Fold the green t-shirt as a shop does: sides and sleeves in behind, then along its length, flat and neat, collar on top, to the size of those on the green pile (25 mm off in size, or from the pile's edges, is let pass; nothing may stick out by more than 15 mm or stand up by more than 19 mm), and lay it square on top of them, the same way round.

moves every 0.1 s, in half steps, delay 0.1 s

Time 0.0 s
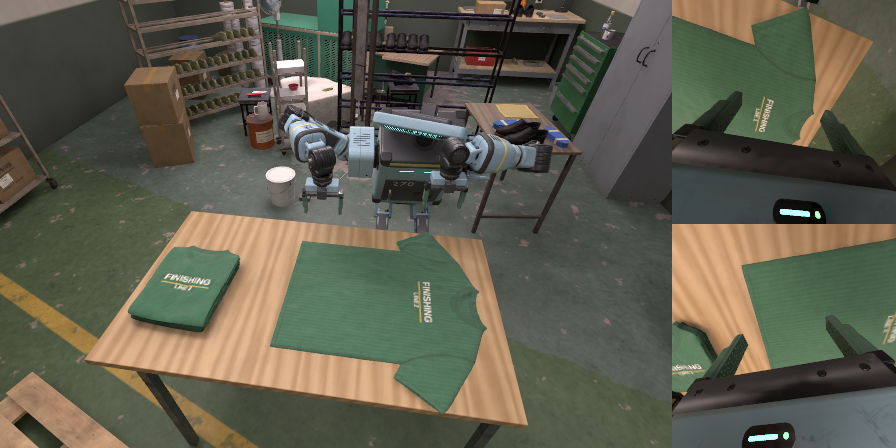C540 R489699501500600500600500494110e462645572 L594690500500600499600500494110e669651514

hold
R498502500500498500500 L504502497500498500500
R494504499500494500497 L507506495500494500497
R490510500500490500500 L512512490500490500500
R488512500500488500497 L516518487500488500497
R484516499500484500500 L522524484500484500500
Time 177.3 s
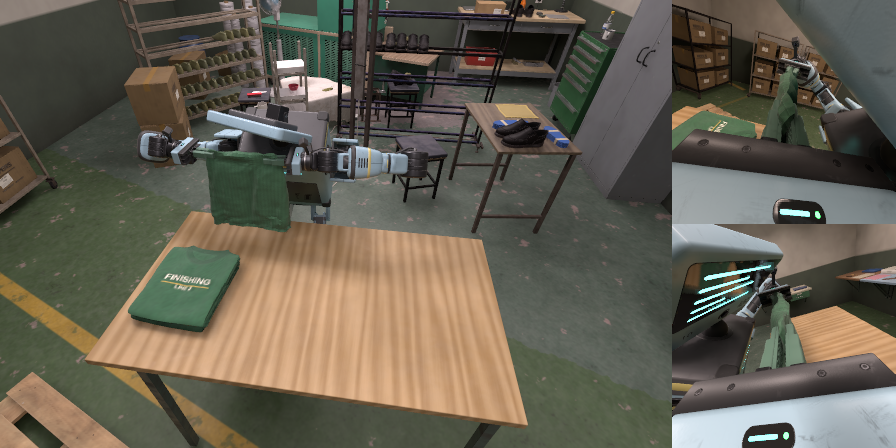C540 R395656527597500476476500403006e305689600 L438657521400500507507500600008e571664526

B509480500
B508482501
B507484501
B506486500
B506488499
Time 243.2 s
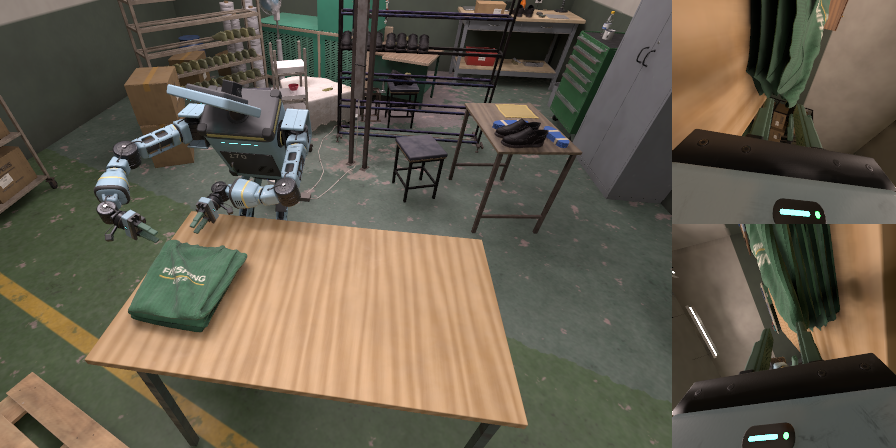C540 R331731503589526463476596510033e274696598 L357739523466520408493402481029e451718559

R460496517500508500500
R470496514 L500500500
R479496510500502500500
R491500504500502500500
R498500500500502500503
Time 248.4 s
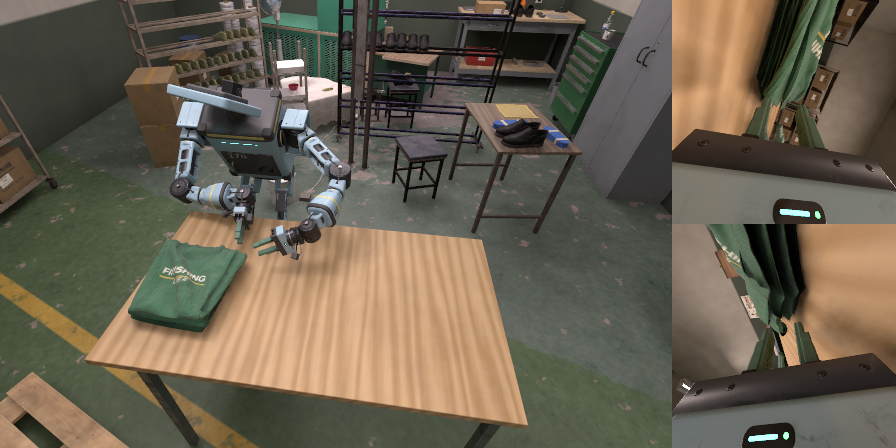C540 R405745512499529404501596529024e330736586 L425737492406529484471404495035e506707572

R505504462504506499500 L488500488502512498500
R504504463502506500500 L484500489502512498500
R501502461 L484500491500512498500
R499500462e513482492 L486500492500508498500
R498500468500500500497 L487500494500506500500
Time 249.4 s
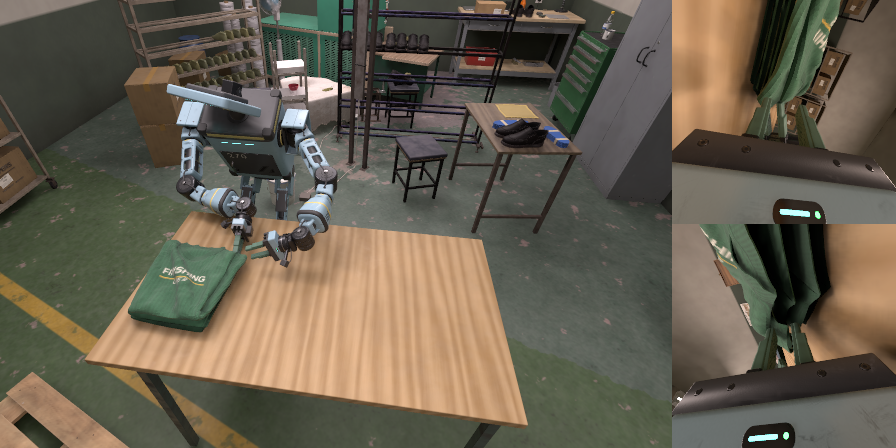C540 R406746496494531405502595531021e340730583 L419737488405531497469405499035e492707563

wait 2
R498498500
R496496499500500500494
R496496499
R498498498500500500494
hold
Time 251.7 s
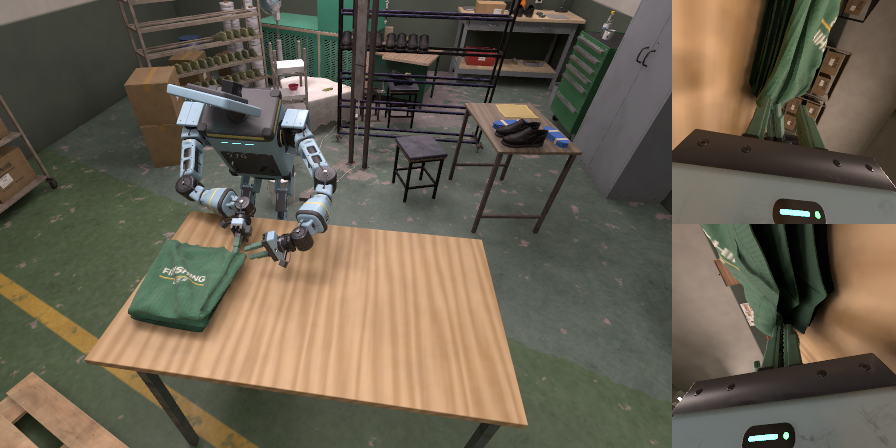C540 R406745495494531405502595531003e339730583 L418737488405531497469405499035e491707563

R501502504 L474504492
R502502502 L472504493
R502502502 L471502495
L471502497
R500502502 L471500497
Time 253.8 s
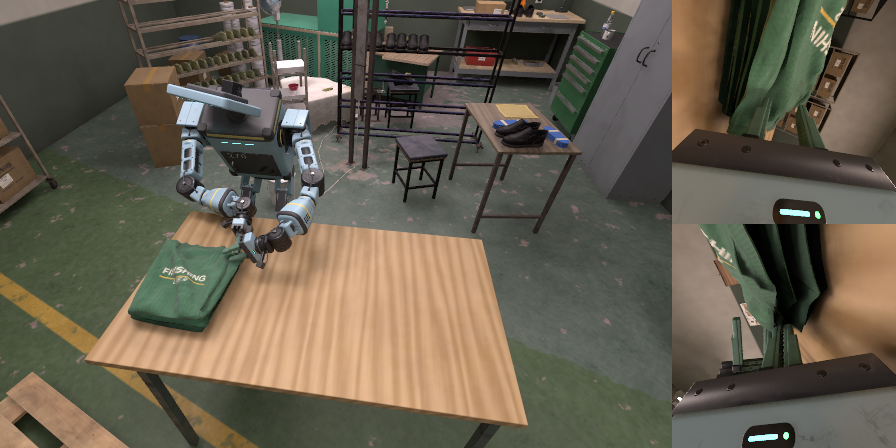C540 R406746496494531405502595531003e339731583 L399738486407537496463407501035e479706559

L494502501493500471503e499452494
L494502501492498469500
L496500501490498467500
R500498500 L496502501490500467500
L496504501492500467500
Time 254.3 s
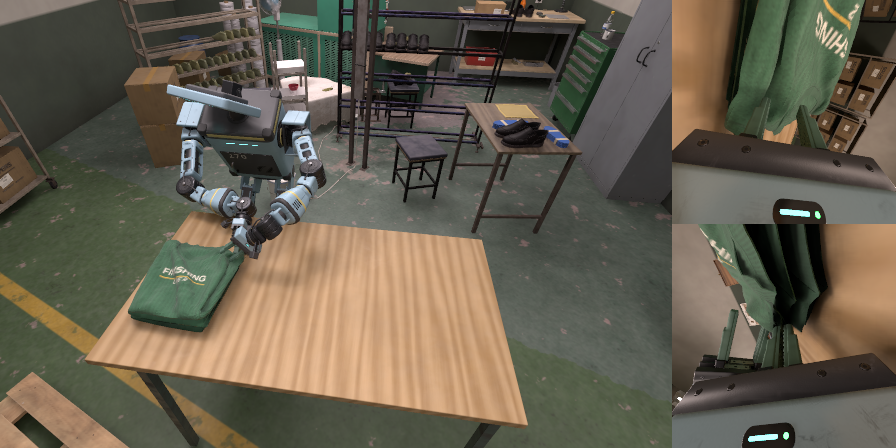C540 R406746496494531405502595531003e339731583 L398738486421561491439421507038e479694557

L496504499492498467500
L496502499490498469503
L496502501490498469500
L496504501492498469500
L498502498493500473500
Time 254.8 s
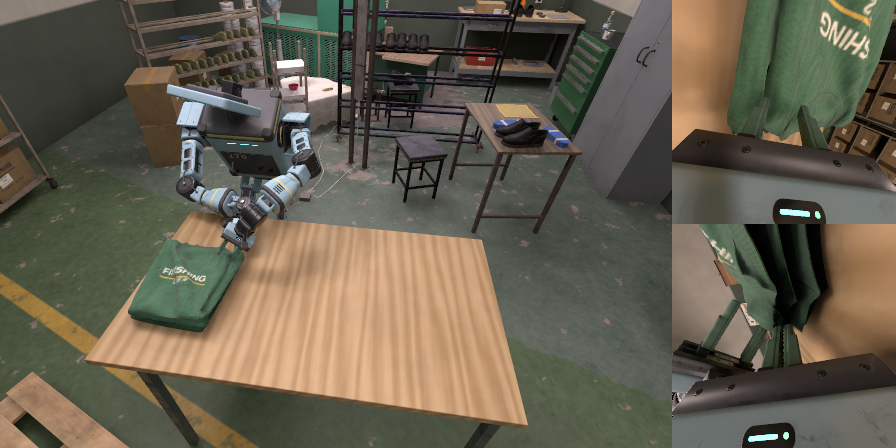C540 R406746496494531405502595531003e339731583 L397739486443581484418444512041e472682557

L498502498494500477500
L500502500495498483500
L500502500496498489500
L500502500
hold
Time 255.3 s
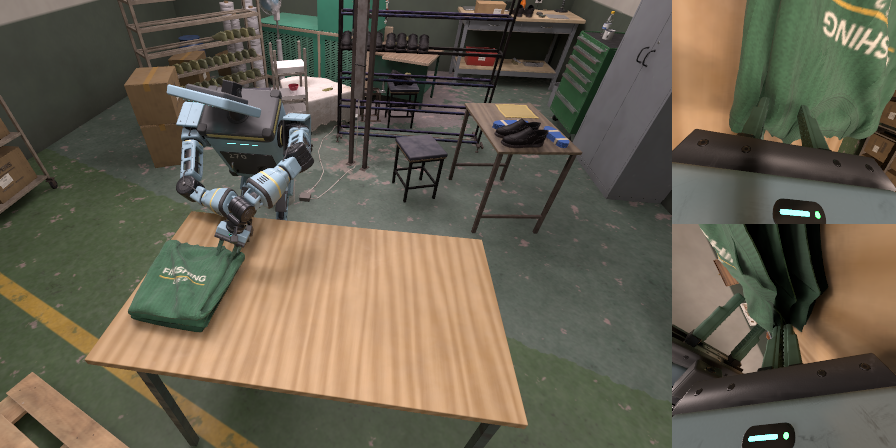C540 R406746497495531405502595531003e339731583 L396740486460589479409462513041e465676557

hold
hold
L498502500499502494500
L498502500500502486500
L498502500498500480500
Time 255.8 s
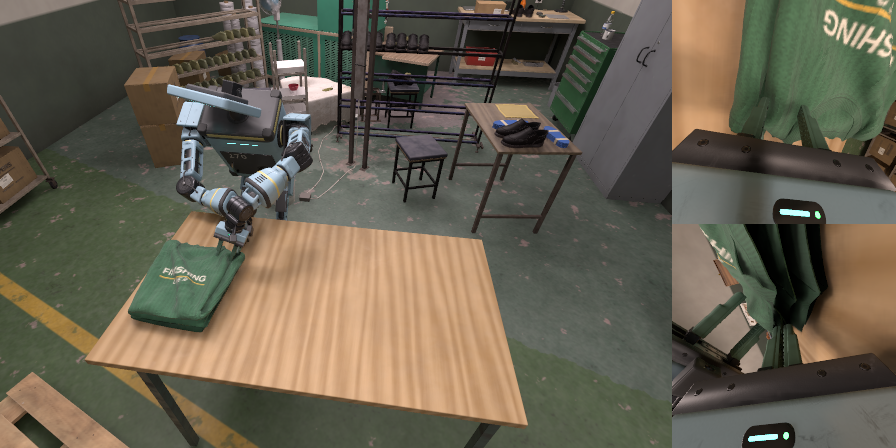C540 R406746496494531405502595531003e339731583 L396740486463590479407465514041e464675557

L500504500496500476500
L500504500495500472500
L500504500497500472500e456498502
L498506500498500478500
L500506500499500484500
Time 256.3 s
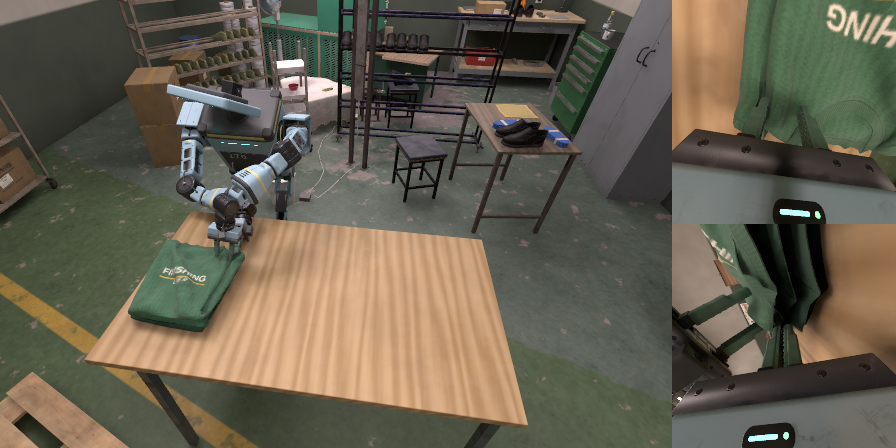C540 R406746497494531405502595531003e339731583 L396741486485596476402488515041e453673557

hold
hold
hold
L500500500500500500495
hold
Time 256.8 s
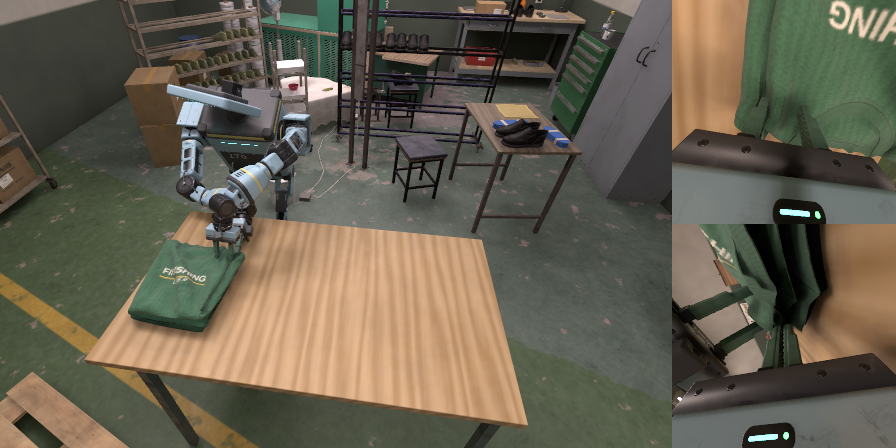C540 R406746497495531405502595531003e339731583 L396742486490597476401493515041e450673558

L500500500500500500495
hold
L500500500500500500495
hold
L500500500500500500495
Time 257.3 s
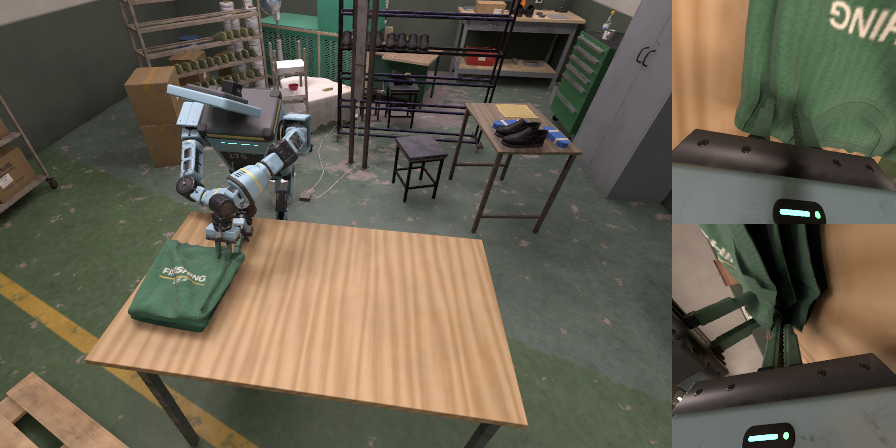C540 R406746496495531405502595531003e339731583 L396742486490597476401493515026e450673558

hold
L500500500500500500495
hold
L500500500500500500495
hold
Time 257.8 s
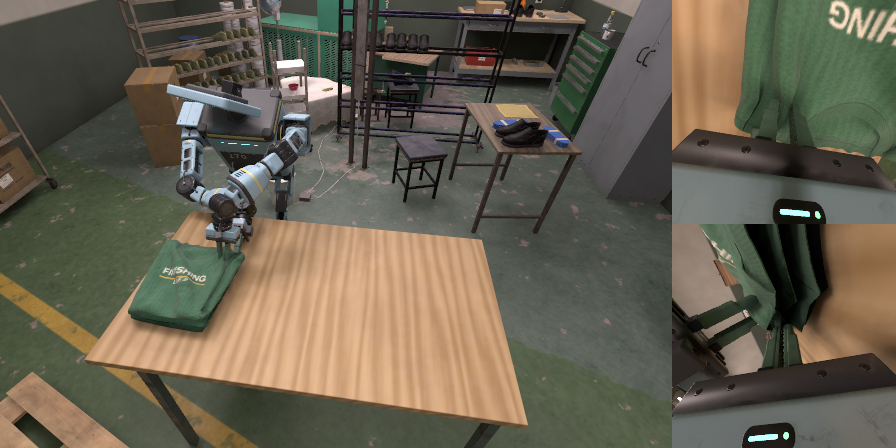C540 R406746496495531405502595531003e339731583 L396742486490597476401493515012e450673558

L500500500500500500497
hold
L500500500500500500497
hold
hold
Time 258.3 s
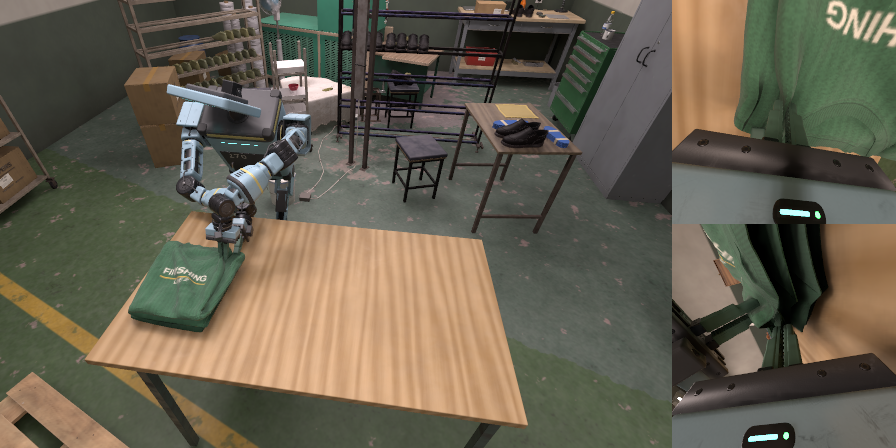C540 R406746496495531405502595531003e339731583 L396742486490596476401493515006e450673558

hold
hold
L500500500500500500505
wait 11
L500496498501500504500
L500490498504500509500
L502484498505500515500
L502478500507500519500
L500476498508502523500
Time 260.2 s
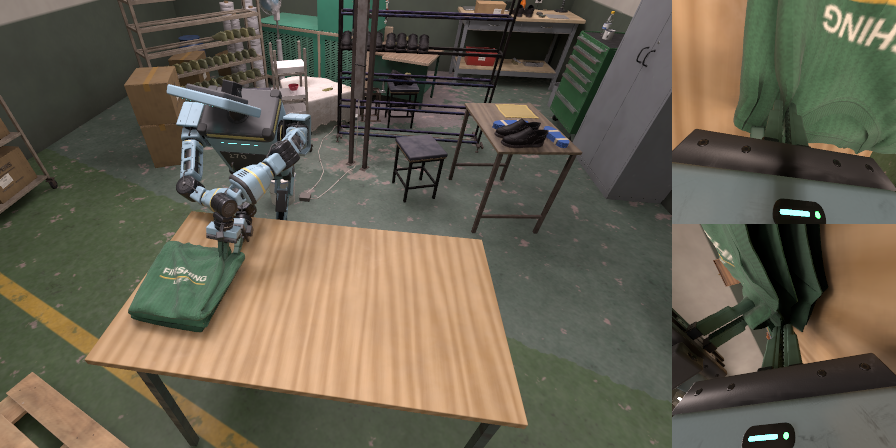C540 R406746496495531405502595531003e339731583 L396740486483596478402486515006e452673557

L500476498508502523500
L502476498508500523500
L502476498508500521500
L500482500507502517500
L500488500506500513500
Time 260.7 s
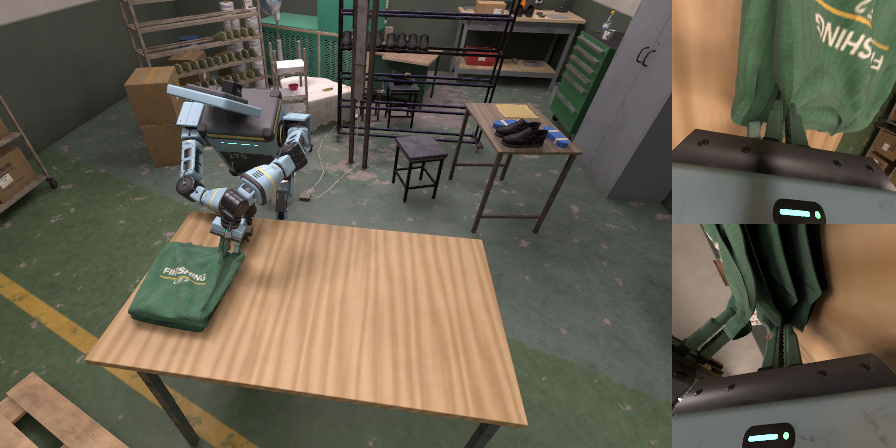C540 R406746496495531405502595531003e339731583 L396733485463592485407465514006e460676557

L500494500503500508500
hold
L500500500
hold
hold
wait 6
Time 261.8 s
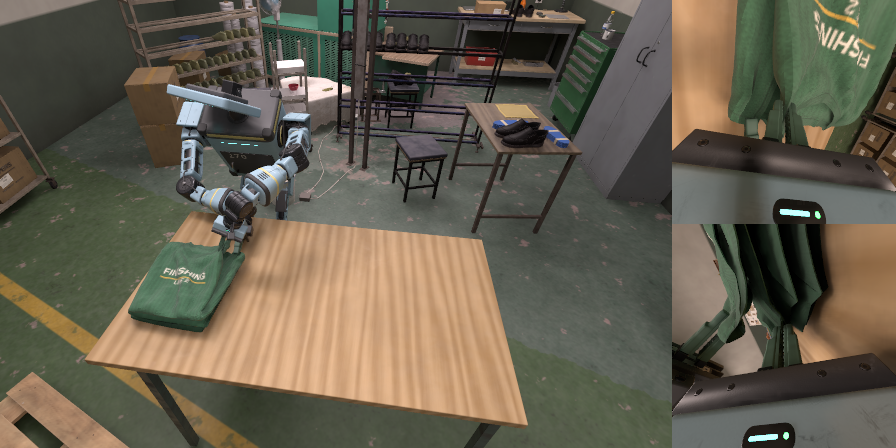C540 R406746496495531405502595531003e339731583 L396731485458590488410459513006e461677556

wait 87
R500498500 L500496500501498504500
L498490498504494509500
R498496500498500500500 L497484496505490517500
R496494499 L495478497506488523500
R496494499496500501500 L497474494507488527500
R496492499 L497472494509486529500
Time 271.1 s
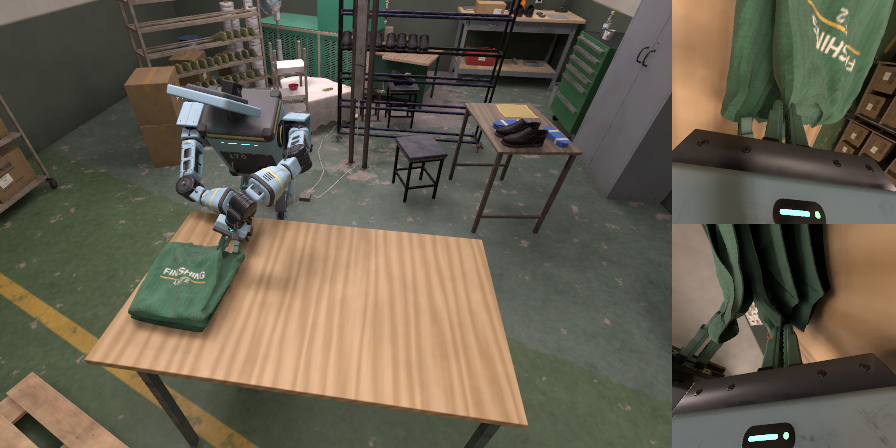C540 R406746496494530405502595530003e339731583 L395728485449585488414449506006e465678556

R496494501496500501500 L495472495510486531500
R496492499 L493472495510486531500
R498494498496500501500 L497472494509484529500
R498492498 L497472494509484529500
R496494501496500501500 L495474495507486529500
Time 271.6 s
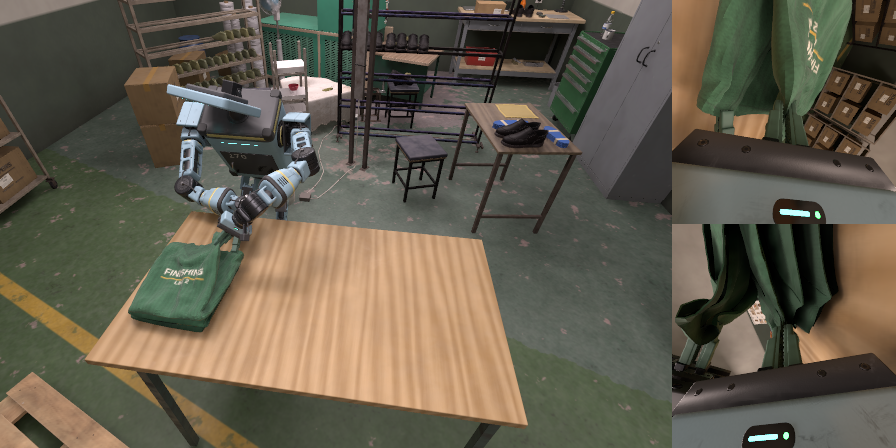C540 R405744496494527404501596527003e338731583 L394720483429569487432427490006e473681557

R496494499 L495478495507488525500
R498496498498500500500 L497482496505492519500
L498488498504494513500
R500498500 L500494500
hold
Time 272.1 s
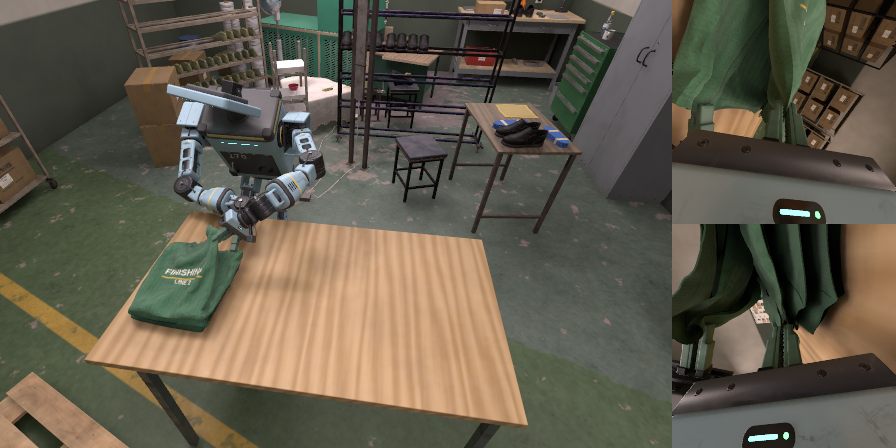C540 R404742496494525403501597525003e337731583 L393715482417554483450416479006e479685558

hold
hold
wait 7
R498496500498500500500
R498492500496500499500
R500490498
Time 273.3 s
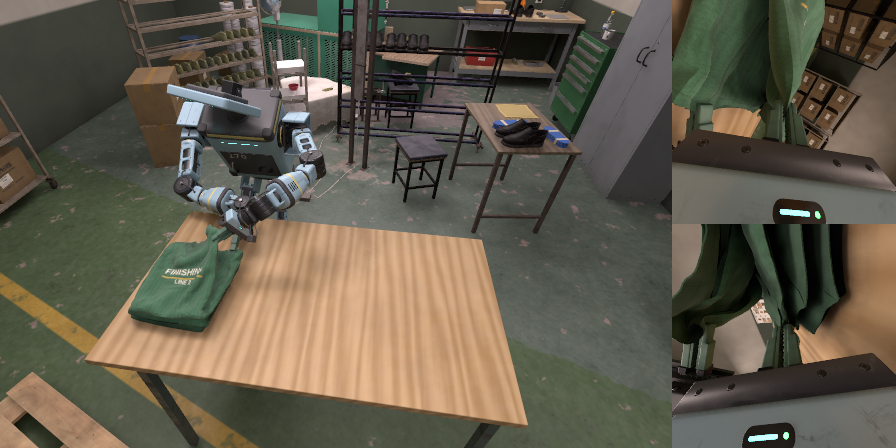C540 R404742496494524403501597524003e337731583 L393715482417553483450416479006e479685558

R500490498498500500500
R500490500498500500500
R498494500498500500511
hold
R500500500
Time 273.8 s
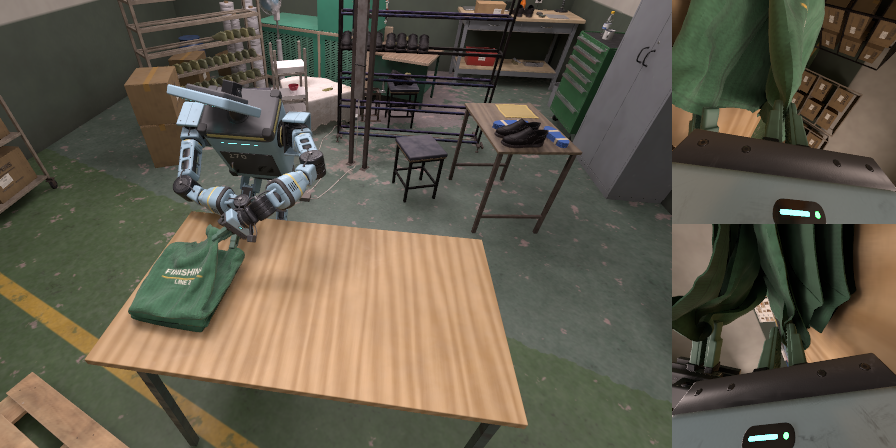C540 R404739496494522403501597522014e336730583 L393715482417553483450416479006e479685558

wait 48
R500500502
hold
R501500504
R501500506
hold
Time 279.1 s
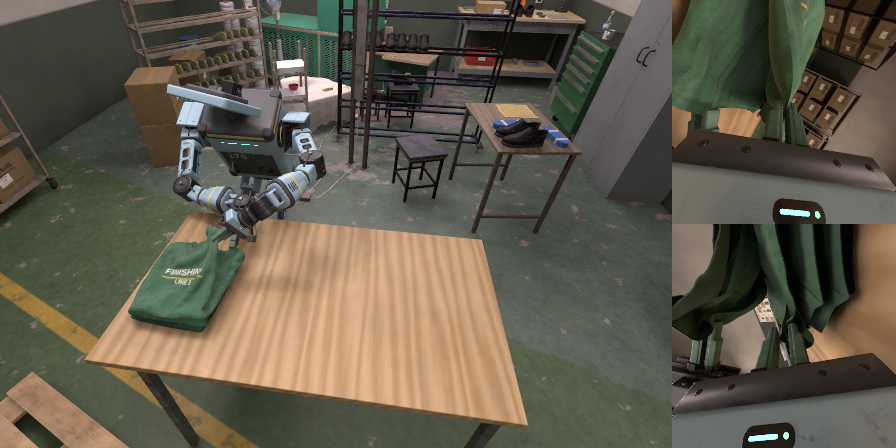C540 R404739496494522403501598522014e336730583 L393715482417553483450416479006e479685558

hold
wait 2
R498500502
R499500504
hold
R500502502
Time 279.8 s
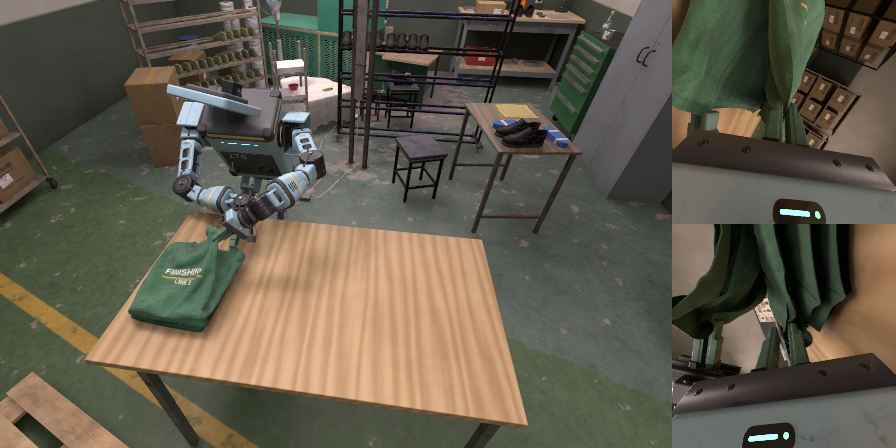C540 R404739497494522403501598522014e336731583 L393715482417553483450416479006e479685558

R500502502
Re495492497
hold
hold
hold
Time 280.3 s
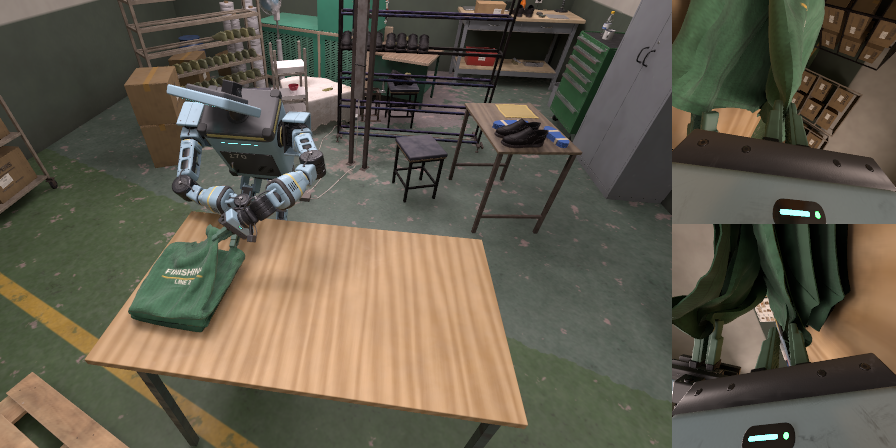C540 R404740498494522403501598522014e335730582 L393715482417553483450416479006e479685558

R500502502502500500495
hold
R500502500
hold
hold
R500500500500500500497
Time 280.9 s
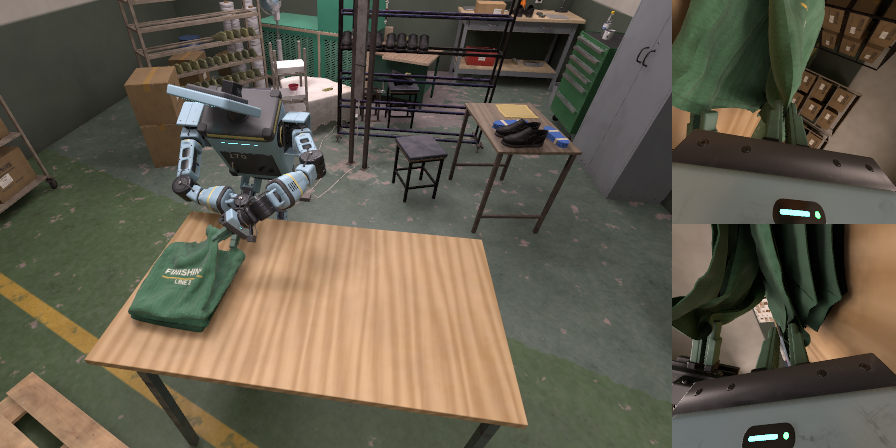C540 R404740498494523403501597523008e335730582 L393715482417553483450416479006e479685558

hold
R500500500500500500497
hold
hold
R500500500500500500504
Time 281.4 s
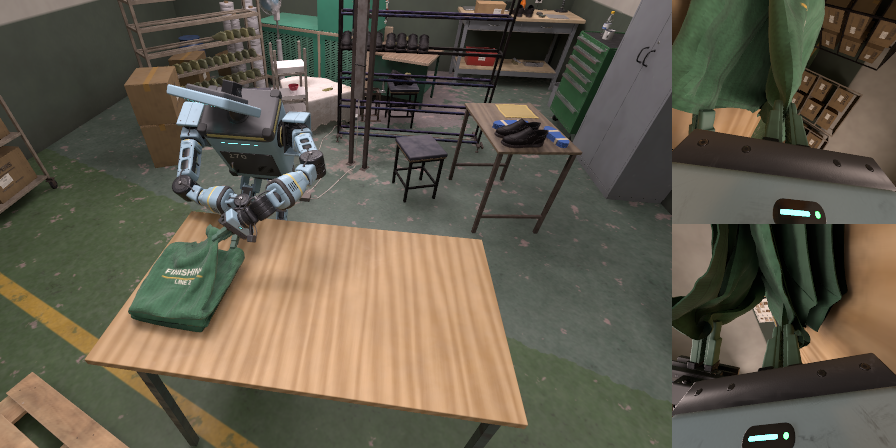C540 R404740498494523403501597523002e335730582 L393715482417553483450416479006e479685558

R498496500
R494492501
R488490502498500500500
R484490503
R480492504
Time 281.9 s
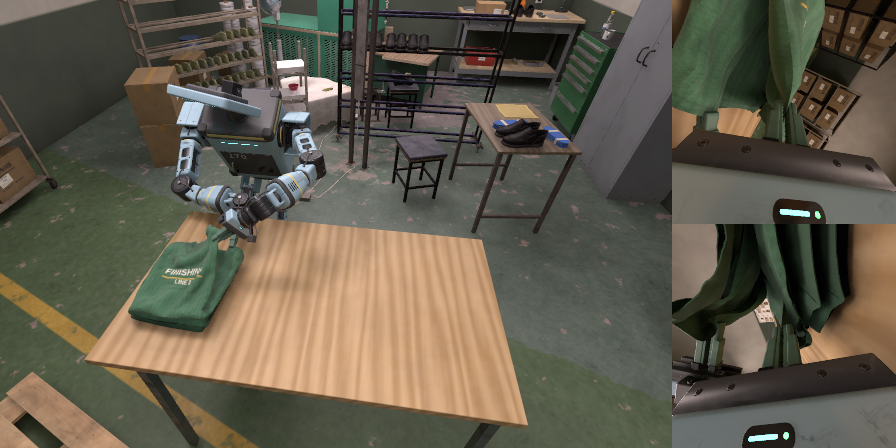C540 R403739498494523403501597523003e334730582 L393715482417553483450416479006e479685558

R478496502
R478498502
R478500500
R480500500
R478502500
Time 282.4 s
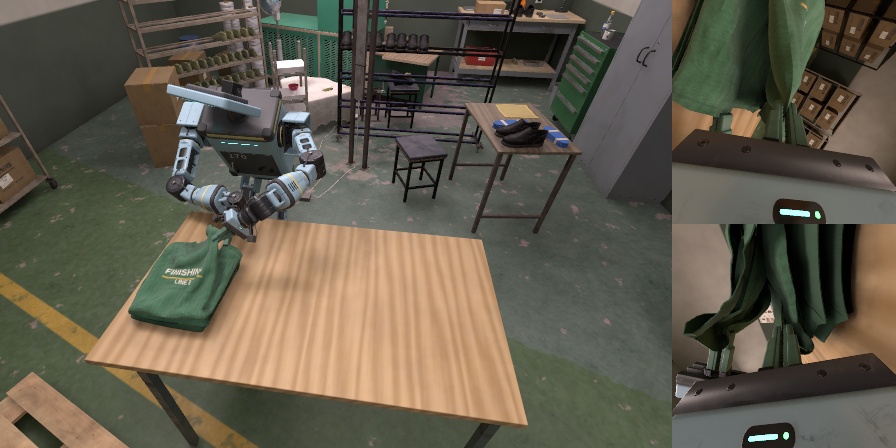C540 R397738499495522403501597522003e328730583 L393715482417553483450416479006e479685558

R480502500
R484502499
R490500500
R496500501
hold
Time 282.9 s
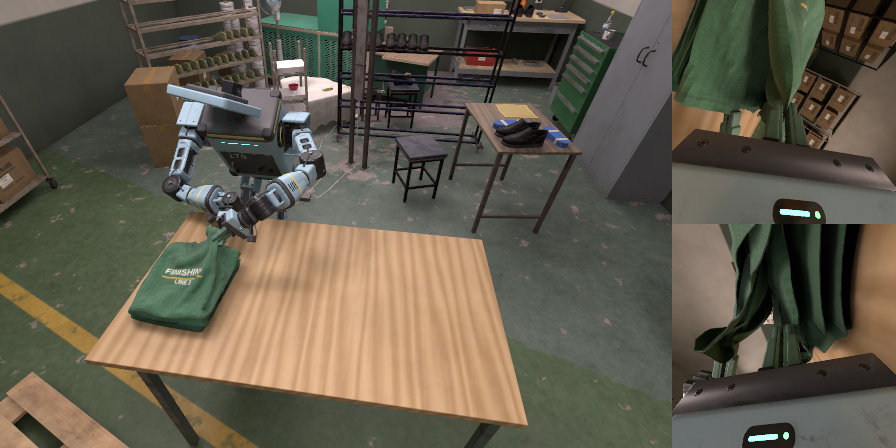C540 R392738498494522403501597522003e324731583 L393715482417553483450416479006e479685558

hold
R494500501
R488500500
R484500501
R484502499
R487504496
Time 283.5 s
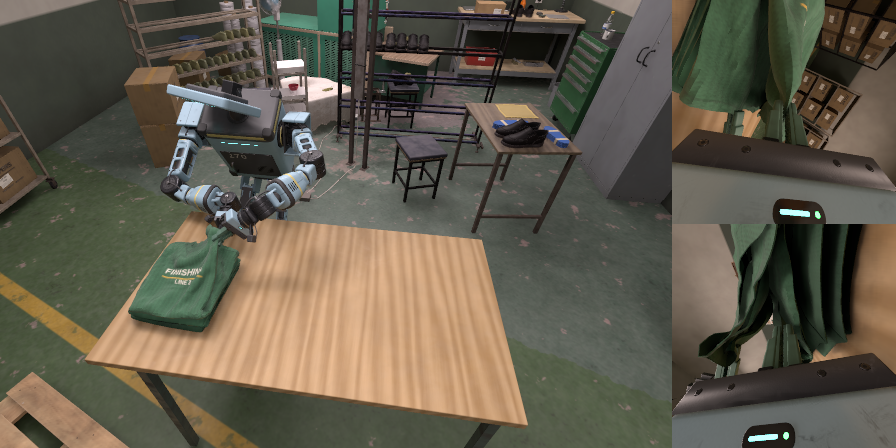C540 R390738499494522403501597522003e322731584 L393715482417553483450416479006e479685558

R488504492
R490506492
R495508493
R499506494
hold
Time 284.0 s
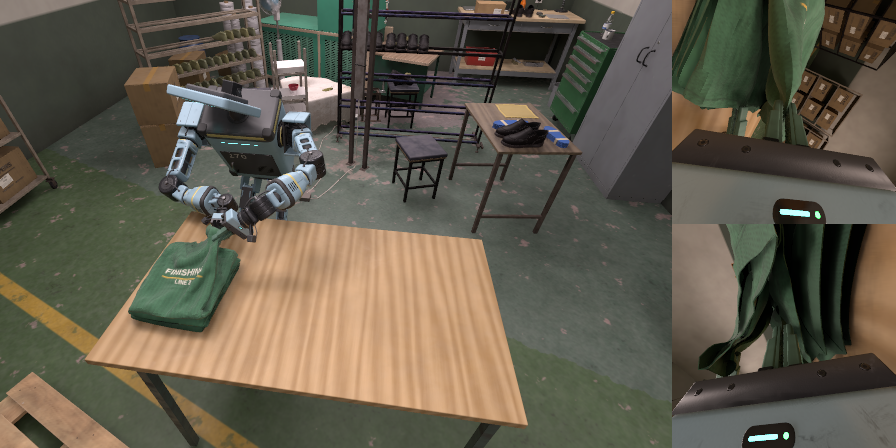C540 R387739497494522403501597522003e320731584 L393715482417553483450416479006e479685558

hold
hold
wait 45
R500498502500500500510
R501498504500500500513
R501494504
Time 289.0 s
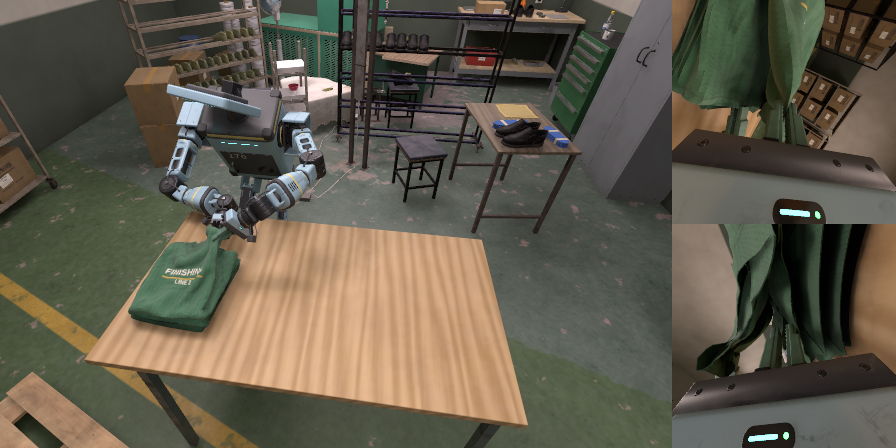C540 R387740497494522403501597522015e320731584 L393715482417553483450416479006e479685558

R500494502
R500494500
R500496502
R501496508
R500498514500500500503
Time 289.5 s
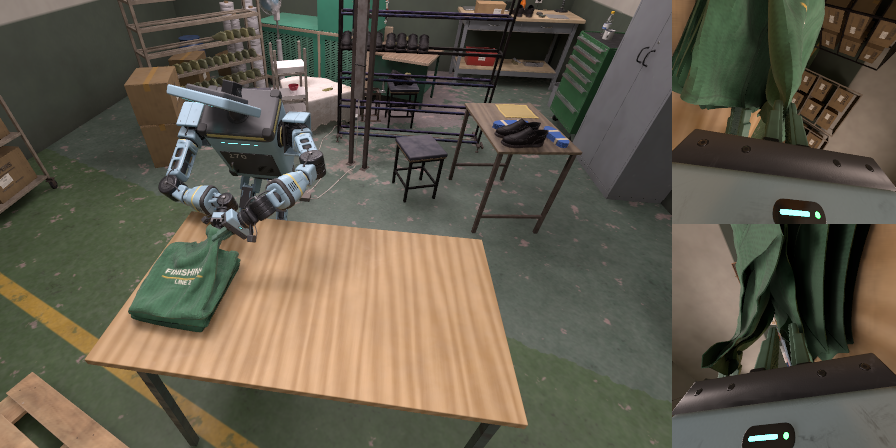C540 R387738497494522403501597522016e320731584 L393715482417553483450416479006e479685558

R502500520e492498501
R503500526
R503498530
R504500534
R503498530
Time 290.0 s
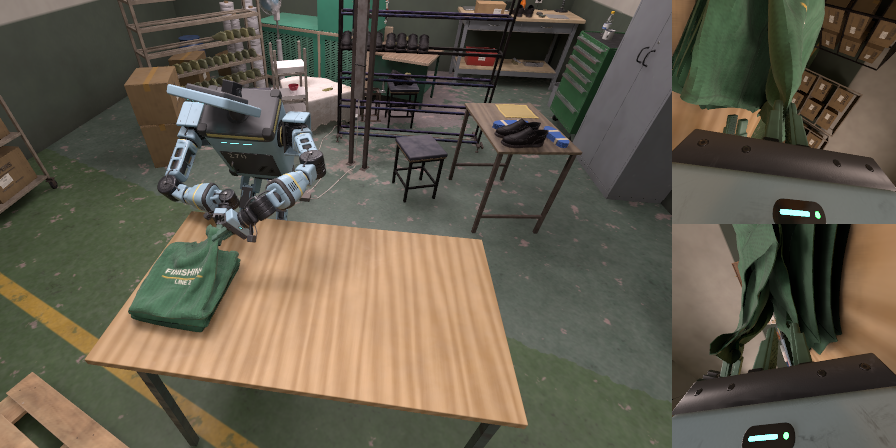C540 R388738504495522403501597522019e318732585 L393715482417553483450416479006e479685558

R502500524
R500500514
hold
R500500500
hold
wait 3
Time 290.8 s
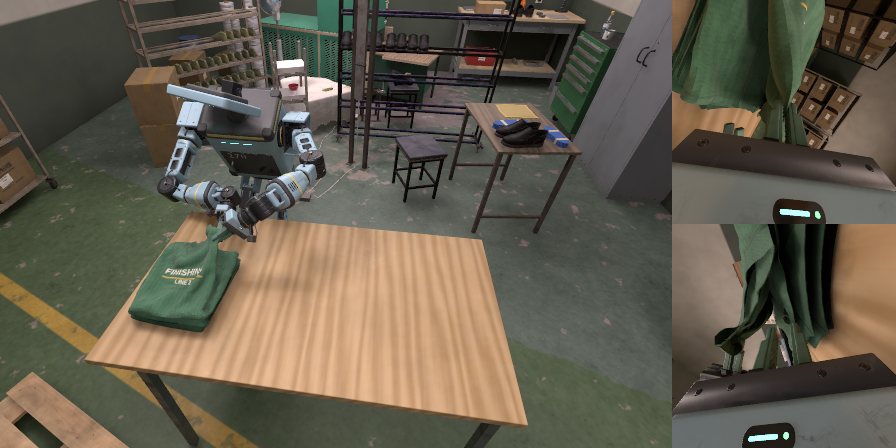C540 R388738509494522403501597522019e317733586 L393715482417553483450416479006e479685558

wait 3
R503498506 L502502500
R505498515 L506504501498500502500
R508496523 L511506502499500504500
R513494526 L513510504499502504500
R515492528 L515514505497504507500
R517492527 L517518505496504509500
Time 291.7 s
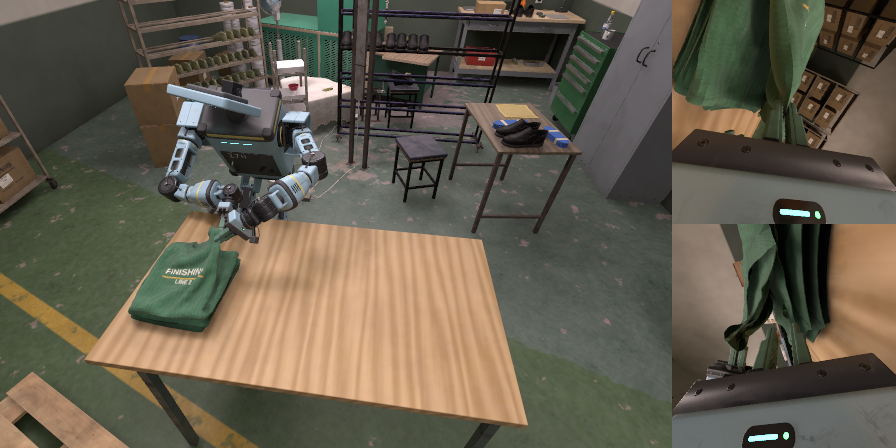C540 R390737513494522403501597522019e318734586 L395716483416552483452415480006e481686558

R522492520e515496493 L517520505496504511500
R525490516 L515522505498504511500
R526490512 L515524505498506511500
R526492508 L513524504496506511500
R523492506 L511526502496506513500
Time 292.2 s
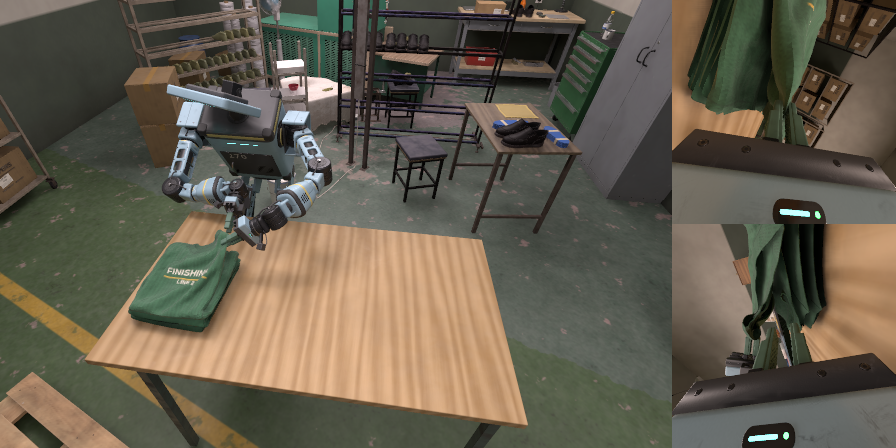C540 R396735519494522403501597522019e323734585 L400722484411543485459410485006e486694560

R521492504 L509526503496506513500
R519494503 L507526505496504513500
R517496503 L507526505496504511500
R517496503 L507528503496504511500
R514496501 L504526501496504511500
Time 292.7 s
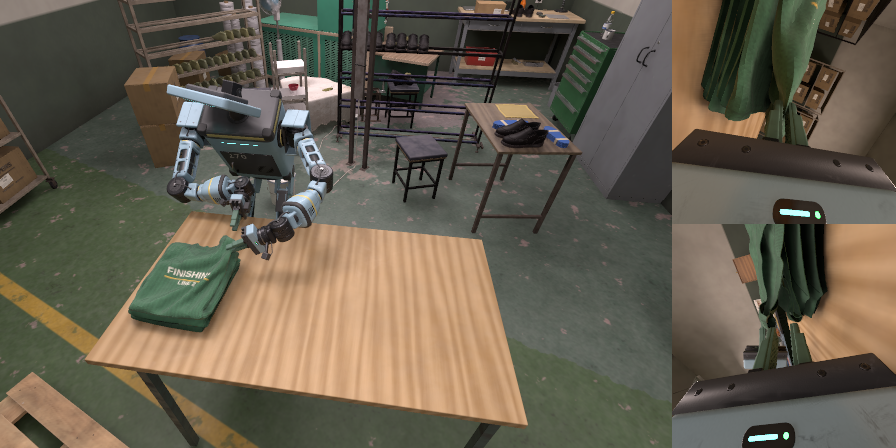C540 R401733520494522403501597522019e328734584 L402729485406533488468406490006e487704561

R508498501 L502522502496504509500
R506498499 L502516502497502507500
L500508500
L500504500
hold
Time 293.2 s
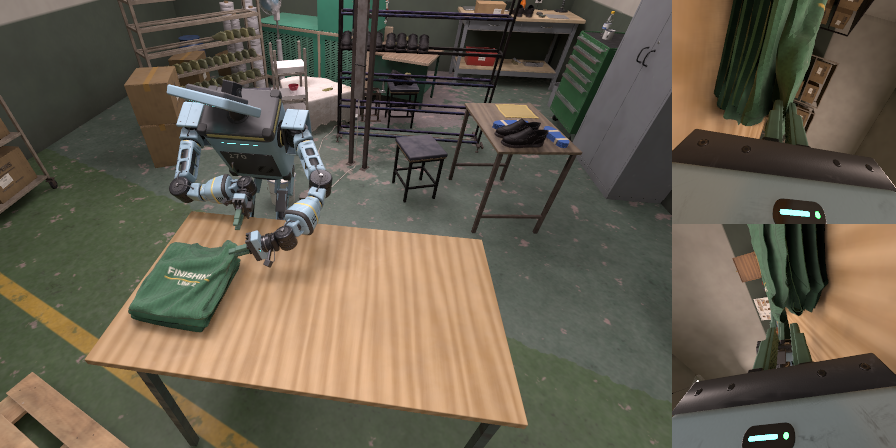C540 R404732520494522403501597522019e331733584 L403735485404526490475403494006e486710562

hold
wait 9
L498504500497502505500
L498508502495502507500
L496508503497504507500
L496504501499504504510
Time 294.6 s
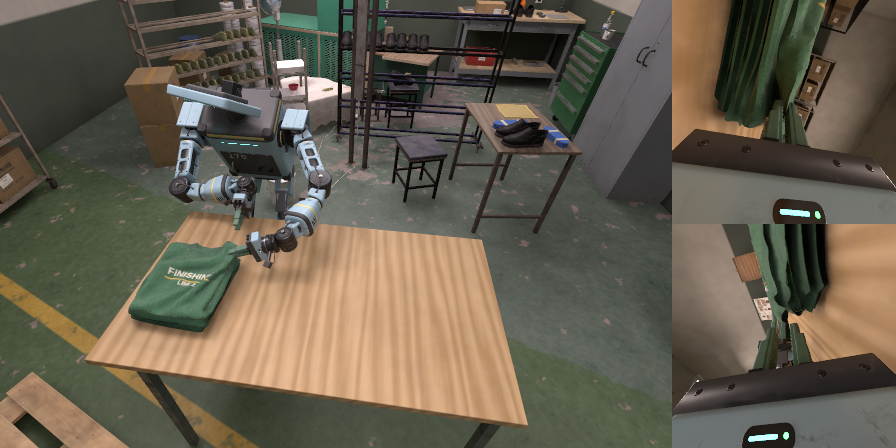C540 R404732520494522403501597522019e331733584 L403736486403523490477403496006e485712562

L496502501498502502506
L500498500500502502512
L502494500
L500492500500500500507
L500492500
